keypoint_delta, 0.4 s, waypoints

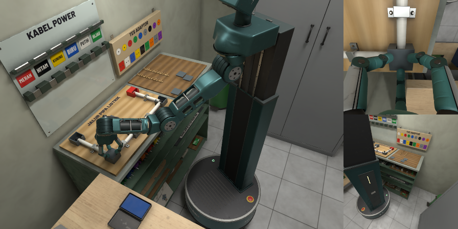R -340 903 724, -2 100 0, 52 1 -86, 32, tips 0 -26 151, 21 12 150, -21 12 151. Base. Camera 1823, -4 68 73, 100 6 0

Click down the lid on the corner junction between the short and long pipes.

R498508501512501488499499509t500505499i495497499m506496498 B500500500
